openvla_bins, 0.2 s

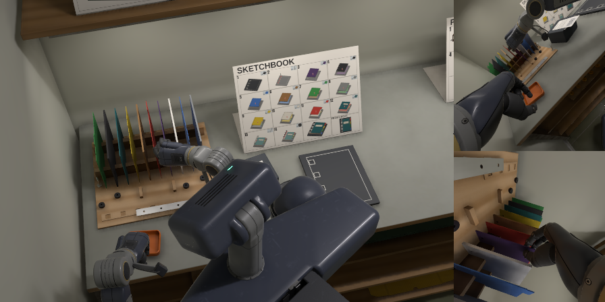R -187 -11 1675, -27 -39 88, -95 23 -20, 0, tips 17 42 123, 23 54 124, 3 55 125, -10 40 66, -21 39 59. L -218 285 1438, 6 52 85, -10 85 -51, 8, tips 15 -31 124, 15 -62 125, 6 -44 74, -10 -40 66, -22 -39 60. Base. Camera 1422, -4 -63 -77

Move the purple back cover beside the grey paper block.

128 126 126 128 128 128 0 128 128 128 128 128 128 128 128 128 128 128 128 128 128 128 128 128 128 128 128 128 21 128 128 128 128 128 128 128 128 128 128 128 128 128 128 128 128 128 128
